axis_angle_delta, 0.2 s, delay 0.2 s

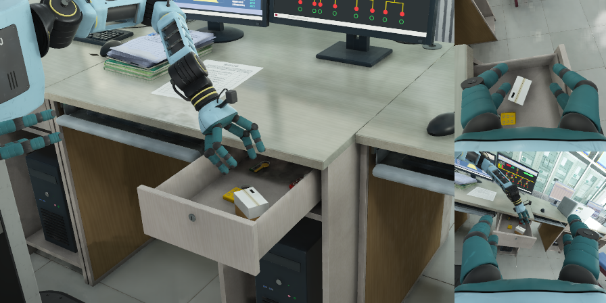R 388 -105 399, 18 98 -7, 92 -14 36, 112, tips 19 -66 131, 19 66 131, -19 66 131, -19 -66 131. L 502 307 180, 67 -12 -73, -17 -98 0, 68, tips 19 42 131, 19 -42 131, -19 -42 131, -19 43 132. Camera 1237 -691 841, -54 70 -46, 81 58 -7

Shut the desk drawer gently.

right position: 0.0 0.0 0.0; rotation: 0.30 -0.94 -0.19 0.1
left position: 0.9 -8.8 0.9; rotation: -0.02 -0.01 1.00 21.9; thumb: 0.0 0.0 0.0; index: 0.0 0.0 0.0; middle: 0.0 0.0 0.0; ring: 0.0 0.0 0.0
